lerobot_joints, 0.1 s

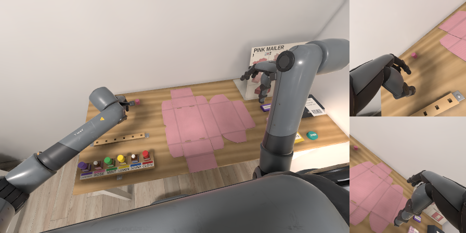R joints 6 16 23 138 26 -111 -2, 436 -381 321, 0 0 -100, 100 0 0, 96, tips 17 -13 122, 29 106 123, 6 107 125, -18 107 121. L joints 29 41 -50 103 23 -70 56, 578 138 117, -11 1 -99, -99 3 11, 21, tips 17 -20 123, 26 -72 125, 6 -44 75, -13 -40 67. Torso joints 768. Base. Camera 119 -15 711, 54 -12 -83, -21 -98 0
{"right_j1.pos": 6.3, "right_j2.pos": 15.9, "right_j3.pos": 23.4, "right_j4.pos": 138.2, "right_j5.pos": 25.7, "right_j6.pos": -111.1, "right_j7.pos": -2.0, "right_grip.pos": 100, "right_thumb_x.pos": 16.9, "right_thumb_y.pos": -12.7, "right_thumb_z.pos": 121.9, "right_index_x.pos": 29.1, "right_index_y.pos": 106.0, "right_index_z.pos": 123.5, "right_middle_x.pos": 5.6, "right_middle_y.pos": 107.0, "right_middle_z.pos": 124.6, "right_ring_x.pos": -18.0, "right_ring_y.pos": 106.8, "right_ring_z.pos": 121.1, "left_j1.pos": 29.0, "left_j2.pos": 41.4, "left_j3.pos": -50.1, "left_j4.pos": 102.9, "left_j5.pos": 22.9, "left_j6.pos": -70.3, "left_j7.pos": 56.4, "left_grip.pos": 22, "left_thumb_x.pos": 16.9, "left_thumb_y.pos": -20.3, "left_thumb_z.pos": 123.2, "left_index_x.pos": 25.8, "left_index_y.pos": -72.1, "left_index_z.pos": 124.6, "left_middle_x.pos": 5.6, "left_middle_y.pos": -44.0, "left_middle_z.pos": 74.7, "left_ring_x.pos": -13.1, "left_ring_y.pos": -39.9, "left_ring_z.pos": 66.8, "t1.pos": 768.3, "forward.pos": 0.0, "left.pos": 0.0, "turn_left.pos": 0.0}

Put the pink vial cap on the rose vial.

{"right_j1.pos": 6.3, "right_j2.pos": 15.9, "right_j3.pos": 23.5, "right_j4.pos": 138.2, "right_j5.pos": 25.8, "right_j6.pos": -111.2, "right_j7.pos": -2.0, "right_grip.pos": 100, "right_thumb_x.pos": 16.8, "right_thumb_y.pos": -12.7, "right_thumb_z.pos": 121.9, "right_index_x.pos": 29.1, "right_index_y.pos": 105.9, "right_index_z.pos": 123.5, "right_middle_x.pos": 5.6, "right_middle_y.pos": 107.0, "right_middle_z.pos": 124.6, "right_ring_x.pos": -18.0, "right_ring_y.pos": 106.8, "right_ring_z.pos": 121.1, "left_j1.pos": 36.3, "left_j2.pos": 34.3, "left_j3.pos": -51.0, "left_j4.pos": 87.5, "left_j5.pos": 24.7, "left_j6.pos": -65.9, "left_j7.pos": 53.5, "left_grip.pos": 22, "left_thumb_x.pos": 17.0, "left_thumb_y.pos": -20.2, "left_thumb_z.pos": 123.3, "left_index_x.pos": 25.2, "left_index_y.pos": -71.5, "left_index_z.pos": 124.4, "left_middle_x.pos": 5.6, "left_middle_y.pos": -44.0, "left_middle_z.pos": 75.0, "left_ring_x.pos": -13.2, "left_ring_y.pos": -39.9, "left_ring_z.pos": 67.0, "t1.pos": 768.3, "forward.pos": 0.1, "left.pos": 0.0, "turn_left.pos": 0.0}
